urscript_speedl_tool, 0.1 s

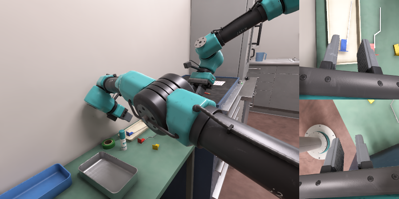R 181 204 613, -48 79 -39, -58 5 81, 24. L -135 316 681, 50 71 50, 71 -1 -70, 34. Camera 430, -2 32 95, 100 6 0

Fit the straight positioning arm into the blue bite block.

speedl(in_tool([0.000, 0.000, 0.000, 0.00, 0.00, 0.00]), a=5) # right
rq_move(190) # right
speedl(in_tool([0.079, 0.016, -0.084, 0.00, 0.00, 0.00]), a=5) # left
rq_move(163) # left
